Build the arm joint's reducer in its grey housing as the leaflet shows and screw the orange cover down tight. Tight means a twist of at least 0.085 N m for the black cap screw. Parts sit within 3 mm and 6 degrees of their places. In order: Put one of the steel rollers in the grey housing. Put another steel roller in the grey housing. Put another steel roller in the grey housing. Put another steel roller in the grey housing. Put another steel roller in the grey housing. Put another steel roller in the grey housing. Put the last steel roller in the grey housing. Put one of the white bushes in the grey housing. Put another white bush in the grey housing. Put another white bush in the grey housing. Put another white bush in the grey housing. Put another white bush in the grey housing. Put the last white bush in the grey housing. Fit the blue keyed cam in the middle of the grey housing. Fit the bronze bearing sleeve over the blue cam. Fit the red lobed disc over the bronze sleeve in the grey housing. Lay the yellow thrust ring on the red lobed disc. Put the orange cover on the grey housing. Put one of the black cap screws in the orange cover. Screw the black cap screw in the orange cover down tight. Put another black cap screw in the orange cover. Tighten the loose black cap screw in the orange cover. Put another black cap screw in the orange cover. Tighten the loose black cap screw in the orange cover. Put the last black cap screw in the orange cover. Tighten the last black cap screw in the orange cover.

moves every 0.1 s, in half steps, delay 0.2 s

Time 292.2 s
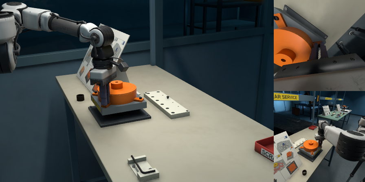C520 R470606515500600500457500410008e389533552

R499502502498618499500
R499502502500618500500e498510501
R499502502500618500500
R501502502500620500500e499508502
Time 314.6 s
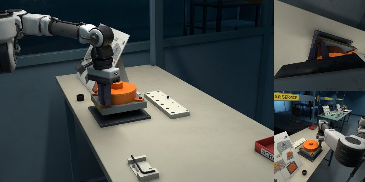C520 R470606515501600500411501545013e388539553

R500500500499382502500
R500500500500382500500e501490498
R500500500502380501500
R500500500502380501500e502484499
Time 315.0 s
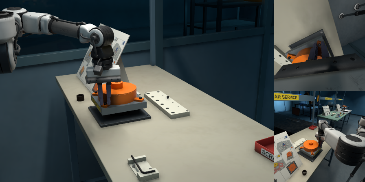C520 R470606515500600499403500474013e388537553

R499500502499382502500
R499500502500382500500e503486497
R500500500500380500500
R501500498500380500500e503482497
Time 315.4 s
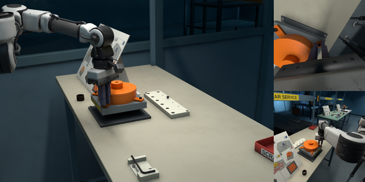C520 R470606515500600499454500411013e389535552

R500500500500380500500
R499500502500382500500e501482496
R500500500500382500500
R500500500500382500500e503482497
